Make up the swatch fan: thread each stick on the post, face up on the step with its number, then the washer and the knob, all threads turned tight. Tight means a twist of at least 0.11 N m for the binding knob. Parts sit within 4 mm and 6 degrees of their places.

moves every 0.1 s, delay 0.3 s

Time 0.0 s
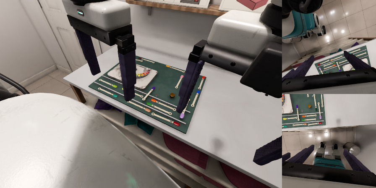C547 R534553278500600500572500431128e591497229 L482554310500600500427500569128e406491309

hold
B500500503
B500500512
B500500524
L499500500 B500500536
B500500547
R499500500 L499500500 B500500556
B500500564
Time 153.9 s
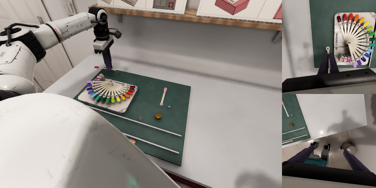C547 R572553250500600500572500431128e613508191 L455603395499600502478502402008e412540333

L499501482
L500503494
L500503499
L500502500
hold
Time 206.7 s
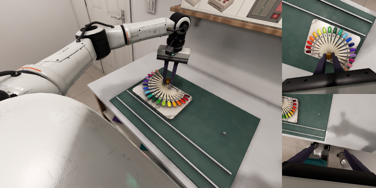C547 R572553250500600500572500431128e613508191 L534604371500600500413500549025e465542344

hold
hold
L500501500500487500500
L500501500500463500500
L500500500500446500500
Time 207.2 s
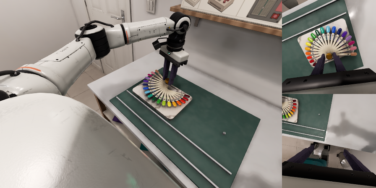C547 R572553250500600500572500431128e613508191 L534604371500600500450500587035e465542344

L500500500500442500500
L500500500500441500500
L500500500499441500500
L500500500499441500500
L500501500500441500500
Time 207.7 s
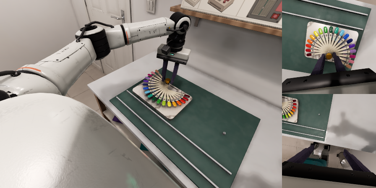C547 R572553250500600500572500431128e613508191 L534604372500600500403500524035e465543344

L500501500500441500500
L500500500500441500500
L500499500500441500500
L500500500500441500500
L500500500500441500500
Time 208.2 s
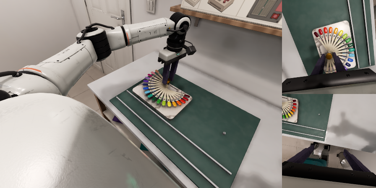C547 R572553250500600500572500431128e613508191 L534604372500600500436500423035e465544344

L500500500500441500500
L500500500500441500500
L500500500500441500500
L500500500500441500500
L500500500500441500500
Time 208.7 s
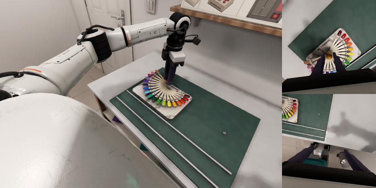C547 R572553250500600500572500431128e613508191 L534604372500600500541500409035e465545344

L500500500500441500500
L500500500500441500500
L500500500500441500500
L500500499500441500500
L500500500500441501500
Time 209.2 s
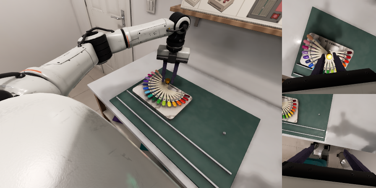C547 R572553250500600500572500431128e613508191 L534604372500600500600500496035e465547344

L500500500500441501500e502498500
L500500500500441500500
L500500501500441500500
L500500500500454500500
L500500500500478500500
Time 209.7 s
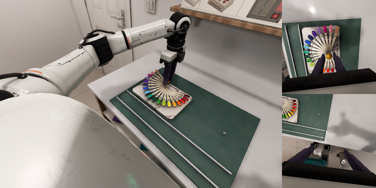C547 R572553250500600500572500431128e613508191 L534604371500600500548500588035e466547343

L500500500500494500500
hold
hold
L500500500500501500466
hold
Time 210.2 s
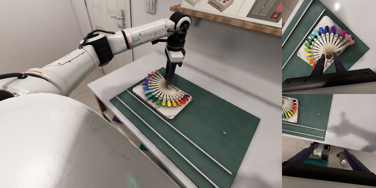C547 R572553250500600500572500431128e613508191 L535604372500600500496500600035e466548343

hold
hold
hold
hold
L500500500500513500500
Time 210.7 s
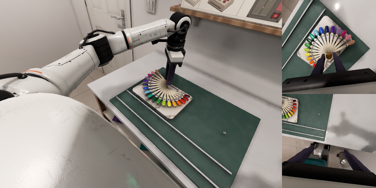C547 R572553250500600500572500431128e613508191 L535604372500600500497500600025e466548343

L500500500500537500500
L500500500500553500500
L500500500500558500500
L500500500500559500500
L500500500500559500500
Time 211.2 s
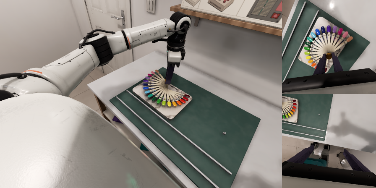C547 R572553250500600500572500431128e613508191 L535604372500600500532500595024e466547344

L500500500500559500500
L500500500500559500500
L500500500500559500500
L500500500500559500500
L500500500500559500500
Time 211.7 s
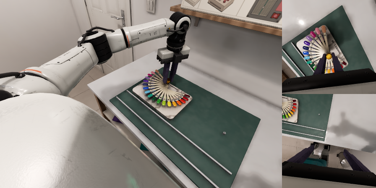C547 R572553250500600500572500431128e613508191 L534604371500600500599500513024e465546344

L500500500500559500500
L500500500500559500500
L500500500500559500500
L500500500500559500500
L500500500500559500500
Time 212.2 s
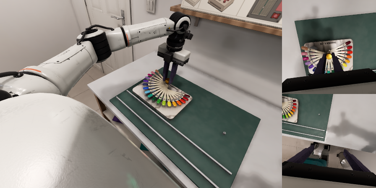C547 R572553250500600500572500431128e613508191 L534604371500600500556500417024e465544344

L500500500500559500500
L500500500501559500500
L500500500501560500500
L500500500500560500500
L500499500500559500500
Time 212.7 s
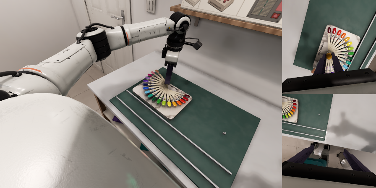C547 R572553250500600500572500431128e613508191 L534604372500600500441500419025e465543344

L500499500500559500500
L500499500500559500500
L500499500500559500500
L500499500500559500500
L500499500500559500500
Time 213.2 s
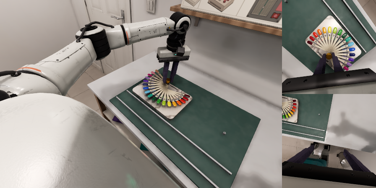C547 R572553250500600500572500431128e613508191 L534604371500600500400500507024e465542344

L500499500500546500510
L500499500500522500500
hold
hold
hold
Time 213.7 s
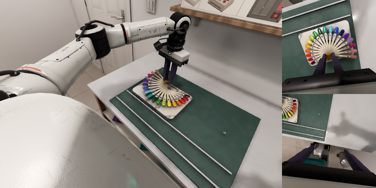C547 R572553250500600500572500431128e613508191 L534604371500600500449500586024e465542344

hold
L500501500500489500500
L500501500500468500500
L500500500500454500500
L500500500500450500500
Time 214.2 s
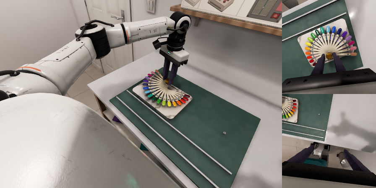C547 R572553250500600500572500431128e613508191 L534604372500600500444500583034e465542344

L500500500500449500500
L500500499500449500500
L500500499500449500500
L500500500500450500500
L500500500500450500500
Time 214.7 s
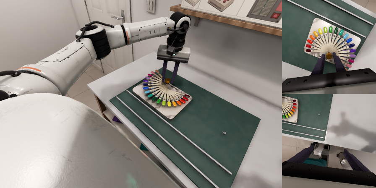C547 R572553250500600500572500431128e613508191 L535604372500600500400500506034e465542344

L500500500500449500500
L500500500500449500500
L500500500500449500500
L500500500500449499500
L500500500500449499500
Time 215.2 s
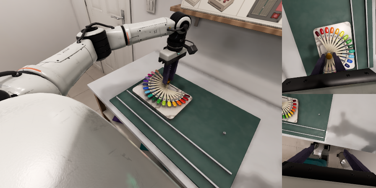C547 R572553250500600500572500431128e613508191 L534604372500600500438500422034e465543344

L500500500500461500500
L500500500500481500500
hold
hold
hold
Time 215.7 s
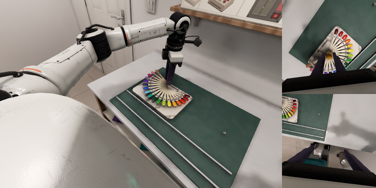C547 R572553250500600500572500431128e613508191 L535604371500600500507500400034e465544344

L500500500500501500466
hold
hold
hold
hold
L500500500
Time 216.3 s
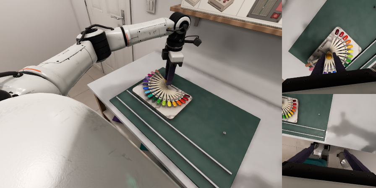C547 R572553250500600500572500431128e613508191 L534604371500600500507500400033e465544344

L500500500500511500500
L500500500500533500500
L500500500500548500500
L500500500500552500500
L500500500500552500500
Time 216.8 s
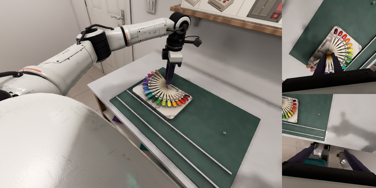C547 R572553250500600500572500431128e613508191 L534604372500600500484500401025e465544344

L500500500500552500500
L500500500501553500500
L500500500501553500500
L500500500500553500500
L500500500500553500500
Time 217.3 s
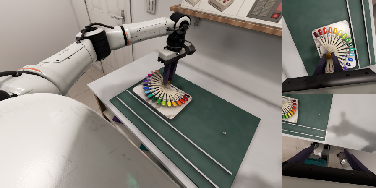C547 R572553250500600500572500431128e613508191 L534604372500600500409500459025e465543344

L500500500500549500500
L500500500500543500500
L500500500500537500500
L500500500500532500500
L500500500500524500500
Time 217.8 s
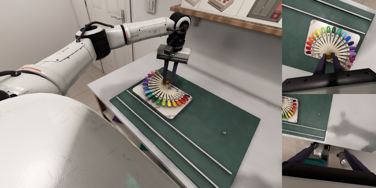C547 R572553250500600500572500431128e613508191 L534604372500600500412500547025e465542344

L500500500500515500500
L500500500500509500500
L500500500500507500500
L500500500500507500500
L500500500500507500500
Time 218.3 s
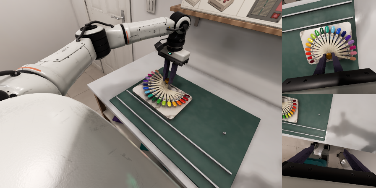C547 R572553250500600500572500431128e613508191 L534604372500600500436500577025e465542344

L500500500500506500500
hold
hold
L500500500500500500515
hold
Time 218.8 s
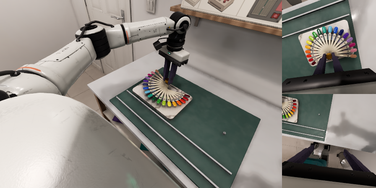C547 R572553250500600500572500431128e613508191 L534604372500600500443500582025e465542344

hold
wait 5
L500496500
L500491500500500500521
L500480500
L497470497
